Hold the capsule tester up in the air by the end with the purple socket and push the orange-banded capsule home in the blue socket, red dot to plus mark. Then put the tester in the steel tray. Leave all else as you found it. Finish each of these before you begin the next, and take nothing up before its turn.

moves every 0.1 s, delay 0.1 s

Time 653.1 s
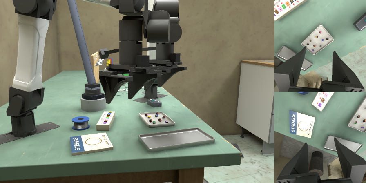C512 R488538398499600502566499575075 L513538441499600500568501574075

hold
R500502503501491497500
R501504508503477491500
R500507513504464487500
R497508517506453484500
R497507520506447482500
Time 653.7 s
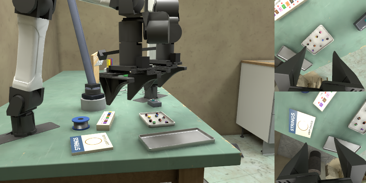C512 R487540399501600502555498584075 L513538441499600500568501574075

R497506519506444481500
R497507518506443481500
R496508517506442482500
R495509518506442482500
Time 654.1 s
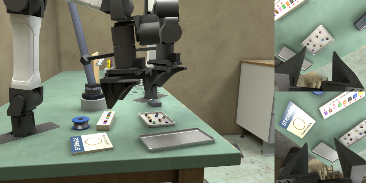C512 R484542404512599512510487599075 L513538441499600500568501574075

R494509518506442482500
R493509518506442482500
R492509519506442482500
R492508519506442482500
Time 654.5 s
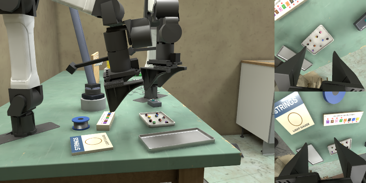C512 R481545408515597522469484594075 L513538441499600500568501574075

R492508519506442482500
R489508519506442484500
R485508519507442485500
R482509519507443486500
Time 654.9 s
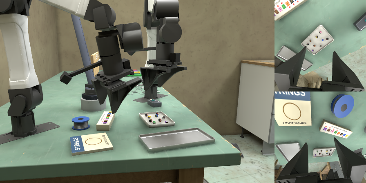C512 R478547411514594532430486570075 L513538441499600500568501574075

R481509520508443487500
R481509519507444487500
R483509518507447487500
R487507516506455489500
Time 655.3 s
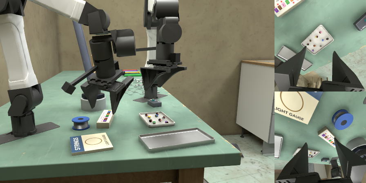C512 R473550415505591542404493528075 L513538441499600500568501574075

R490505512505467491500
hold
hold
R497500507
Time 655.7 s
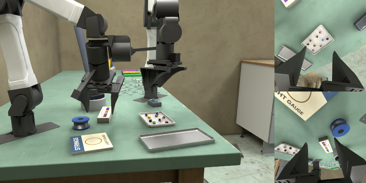C512 R472552417500590544400498505075 L513538441499600500568501574075

R500502514504497497500
R503506523505500497493
R503515539506497497500
R502523551507494498495
